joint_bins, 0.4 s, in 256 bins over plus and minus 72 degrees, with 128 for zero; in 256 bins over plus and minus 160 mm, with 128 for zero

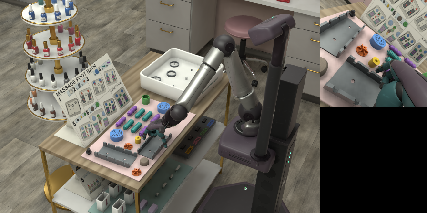R joints -11 26 45 117 -77 46 106, 408 291 35, 0 0 -100, 100 2 0, 70, tips 15 -11 123, 15 104 124, 6 43 75, -10 40 66, -21 39 60. Torso joints 549. Base. Camera -449 1700 1474, 41 -69 -60, -86 -51 0

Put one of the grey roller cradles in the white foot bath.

128 128 128 128 128 128 128 158 128 137 130 128 119 130 128 128 128 128 128 128 128 128 128 128 128 128 128
